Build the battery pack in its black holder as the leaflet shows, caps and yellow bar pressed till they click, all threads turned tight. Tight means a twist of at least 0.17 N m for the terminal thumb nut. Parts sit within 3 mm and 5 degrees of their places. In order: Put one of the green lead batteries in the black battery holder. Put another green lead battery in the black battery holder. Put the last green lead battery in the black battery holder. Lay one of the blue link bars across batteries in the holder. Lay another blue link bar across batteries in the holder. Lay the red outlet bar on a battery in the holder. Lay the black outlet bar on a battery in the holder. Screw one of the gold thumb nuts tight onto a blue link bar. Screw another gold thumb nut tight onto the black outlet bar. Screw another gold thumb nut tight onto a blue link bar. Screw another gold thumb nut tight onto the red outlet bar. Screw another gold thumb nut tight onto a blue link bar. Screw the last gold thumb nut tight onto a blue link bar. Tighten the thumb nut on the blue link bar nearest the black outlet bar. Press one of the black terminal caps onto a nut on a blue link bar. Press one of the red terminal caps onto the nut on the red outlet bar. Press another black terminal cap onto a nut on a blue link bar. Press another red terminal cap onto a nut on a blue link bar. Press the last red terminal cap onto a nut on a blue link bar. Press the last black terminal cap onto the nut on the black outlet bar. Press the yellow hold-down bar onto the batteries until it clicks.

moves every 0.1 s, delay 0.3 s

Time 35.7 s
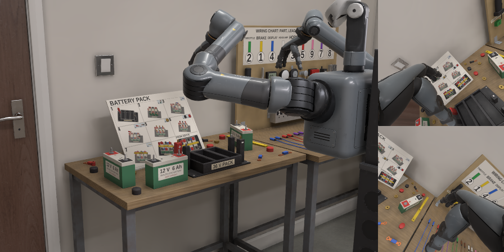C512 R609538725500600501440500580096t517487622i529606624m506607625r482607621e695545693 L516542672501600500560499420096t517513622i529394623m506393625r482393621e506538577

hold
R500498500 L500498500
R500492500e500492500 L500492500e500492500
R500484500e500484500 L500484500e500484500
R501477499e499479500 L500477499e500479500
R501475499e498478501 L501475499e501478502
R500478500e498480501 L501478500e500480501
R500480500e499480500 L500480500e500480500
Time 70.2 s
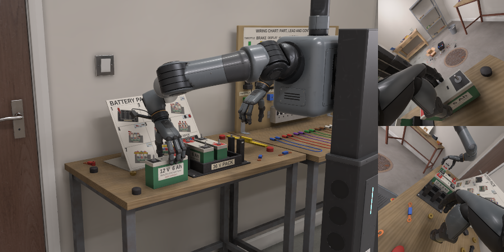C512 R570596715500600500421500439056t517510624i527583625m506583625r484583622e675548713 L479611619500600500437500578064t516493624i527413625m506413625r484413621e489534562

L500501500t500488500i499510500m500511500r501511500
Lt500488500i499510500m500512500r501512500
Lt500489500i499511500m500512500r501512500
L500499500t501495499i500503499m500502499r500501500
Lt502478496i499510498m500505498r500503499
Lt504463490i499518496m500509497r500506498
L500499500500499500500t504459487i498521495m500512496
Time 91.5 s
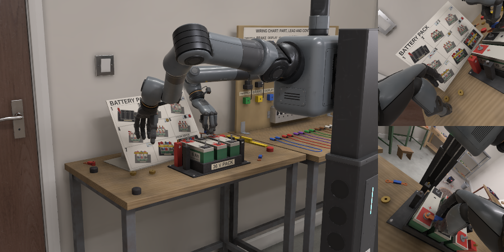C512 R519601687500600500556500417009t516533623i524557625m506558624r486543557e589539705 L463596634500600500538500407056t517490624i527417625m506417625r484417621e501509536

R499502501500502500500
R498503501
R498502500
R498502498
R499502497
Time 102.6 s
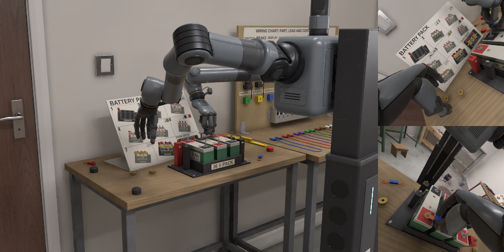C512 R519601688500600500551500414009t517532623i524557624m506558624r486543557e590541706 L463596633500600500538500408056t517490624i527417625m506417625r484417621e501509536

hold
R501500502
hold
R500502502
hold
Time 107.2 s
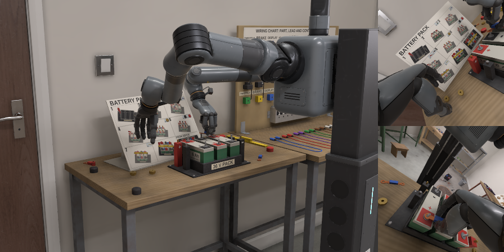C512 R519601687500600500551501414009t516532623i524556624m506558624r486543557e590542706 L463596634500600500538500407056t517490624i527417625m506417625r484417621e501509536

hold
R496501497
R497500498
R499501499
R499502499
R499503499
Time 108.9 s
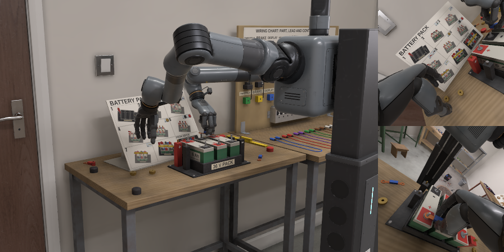C512 R519601688500600500551500414009t517532623i524557624m506558624r486543557e589542705 L463596634500600500538500407056t517490624i527417625m506417625r484417621e501509536

R498502500
R497501501
R497502500
R497501501
R498500501
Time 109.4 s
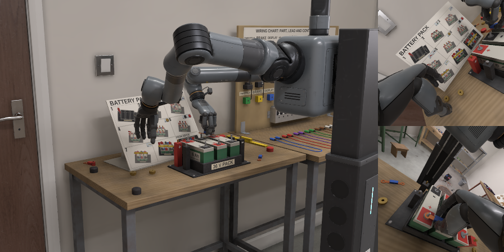C512 R519601688500600500551500414009t516532623i524556624m506558624r486543557e589542705 L463596633500600500538500408056t517490624i527417625m506417625r484417621e501509536

R499501500
R500502499
R500502500
R500503500
R500503500500500500500
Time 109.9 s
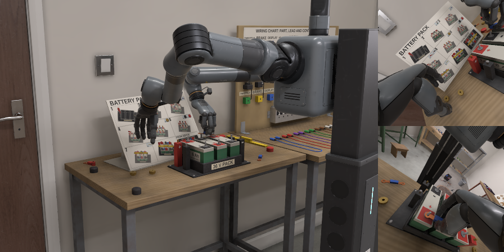C512 R518601688500600500551500414009t517532623i524557624m506558624r486543557e589542705 L463596634500600500538500408056t517490624i527417625m506417625r484417621e501509536

R500503500500501499500
L500500501
R501502500501501499500
R501502500501501499500
R500502501500500498500
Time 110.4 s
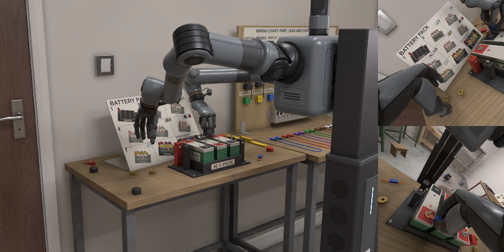C512 R518603688501600500550500413009t516532624i524557624m506557624r486543557e589542705 L463596633500600500538500408056t517490624i527417625m506417625r484417621e501509536

R500503501500500498500
R501503500501501499500
R501502500501501499500
R501502501
R500503500501500499500
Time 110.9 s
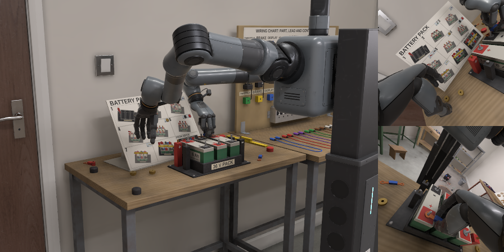C512 R518603688504600501549499413009t516532624i524557624m506558624r486543557e588542703 L463596634500600500538500408056t517490624i527417625m506417625r484417621e501509536

R500503500501501498500
R500504500501501499500
R500504500501500499500
R501503501501500499500
hold
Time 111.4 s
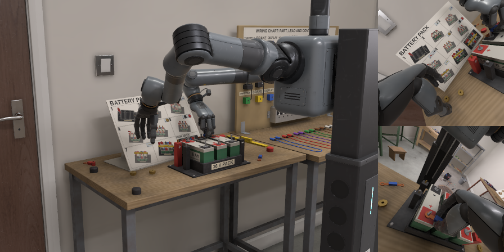C512 R518603688506600503547500412009t516532623i524556624m506558624r486543557e587542702 L463596634500600500538500408056t517490624i527417625m506417625r484417621e501509536

R499500500
hold
R500501501t504520494m500494498
hold
hold
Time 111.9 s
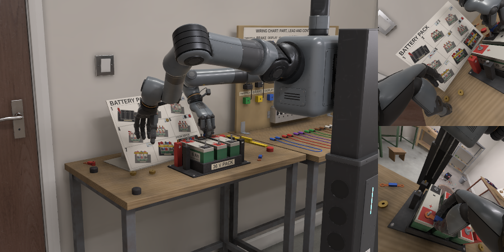C512 R518603688507600505546501411009t516532623i524556624m506558624r486543557e586542702 L463596634500600500538500407056t517490624i527417625m506417625r484417621e501509536

R501497501
R501493501
R500490500
R500489500
R500490500
R500492500500499500500
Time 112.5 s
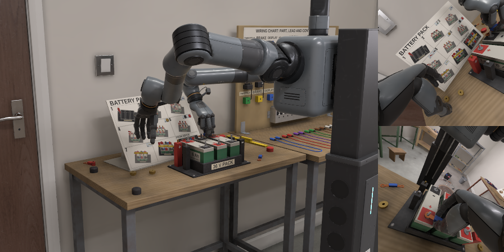C512 R518602688507600505547501412009t516532624i524557625m506558625r486543557e587541702 L463596634500600500538500407056t517490624i527417625m506417625r484417621e501509536

R501495499499495500500
R502497498499492500500
R502499497500490500500
R502500497501490500500
R501500498500494500500
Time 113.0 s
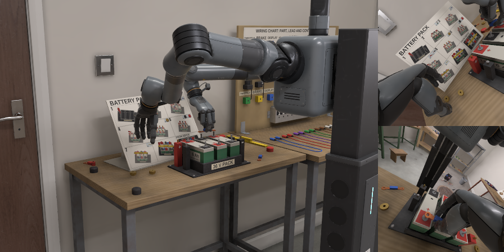C512 R518598688507600504550500413009t516532624i524557625m506558625r486543557e586540703 L463596634500600500538500407056t517490624i527417625m506417625r484417621e501509536

R501500499500498500500
hold
hold
R500500501
R500501500500501500500
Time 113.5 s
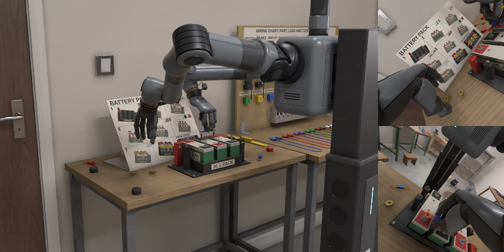C512 R519597687506600505560501420009t516532624i524557625m506558625r486543557e585539702 L463596634500600500538500408056t517490624i527417625m506417625r484417621e501509536

R500502499500502500500
R500503500
R500504501
R500505500
R500505499
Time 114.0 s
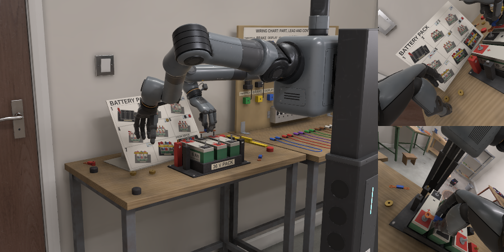C512 R519598687506600505559501419009t516532624i524557625m506558625r486543557e585540702 L463596634500600500538500408056t517490624i527417625m506417625r484417621e501509536

R500505499
R500504500
R500504500
R501504500
R501505500
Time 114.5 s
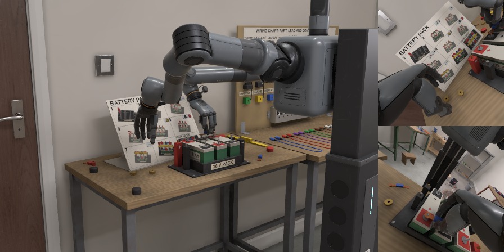C512 R519600687506600505559501419009t516532624i524557625m506558625r486543557e585541701 L463596634500600500538500408056t517490624i527417625m506417625r484417621e501509536

R500505500
R500505500e500496500
R500504500e499496500
R500500500e499502499
hold
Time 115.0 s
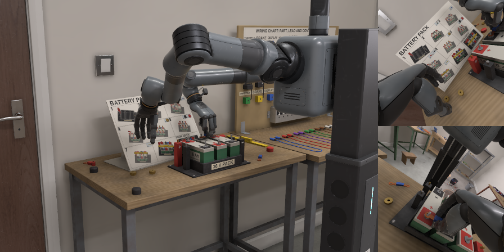C512 R519603687506600505559501419009t516532624i524557625m506558625r486543557e585542700 L463596634500600500538500408056t517490624i527417625m506417625r484417621e501509536

hold
hold
hold
hold
Rt502516495i499490496m500495497
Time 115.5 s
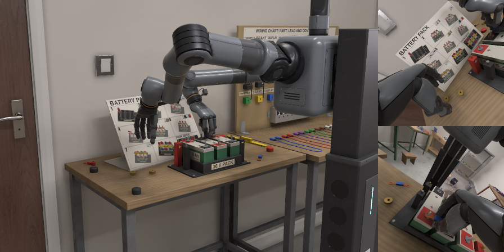C512 R519603687506600505559501419009t516532624i524557625m506558625r486543557e584541700 L463596634500600500538500407056t517490624i527417625m506417625r484417621e501509536

R501501501t501506499i500496499m500498499
R501500501t500499500i500501500m500501500
R500499500t500499500i500501500m500501500
R500499500t500499500i500502500m500502500
R500497500t500498500i500502500m500502500
R502487501t501495500i501506500m500506500r500500501
R508477502500498501500t501493500i501509500m500508500r500499505e509486516
R527481505499494501500t501496500e525482530
